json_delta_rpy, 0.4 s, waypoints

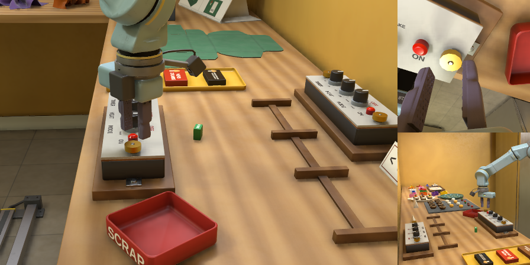R 575 -125 101, 1 1 -100, 61 -79 0, 32. Camera 571 -777 398, 12 90 -42, 99 -12 3

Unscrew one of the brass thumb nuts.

{"arm": {"position": {"x": -7.9, "y": -2.1, "z": -21.0}, "rotation": {"roll": 0.0, "pitch": 0.1, "yaw": -5.0}}}
